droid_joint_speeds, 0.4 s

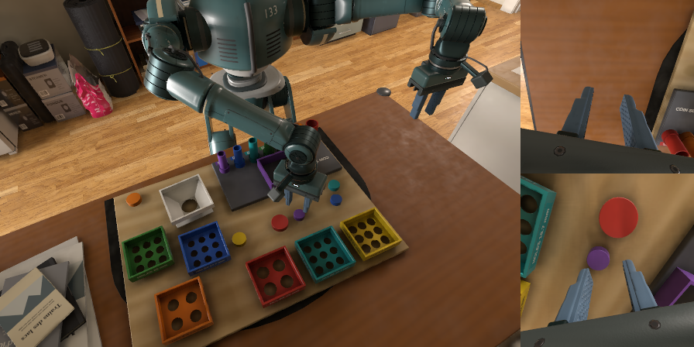R joints 102 -2 -120 63 -64 70 -83, 523 27 58, -1 0 -100, -65 -76 0, 37. L joints 110 70 -96 103 -81 101 -141, 424 369 196, 1 1 -100, 10 -100 -1, 33. Torso joints 336. Base. Camera 913 -119 683, -63 9 -77, 21 98 -5

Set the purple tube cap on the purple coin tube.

[-0.08, -0.05, 0.00, -0.17, 0.00, 0.02, -0.09, 0.67, 0.00, 0.00, 0.00, 0.00, 0.00, 0.00, 0.00, 0.70, 0.000, 0.000, 0.000, 0.000]
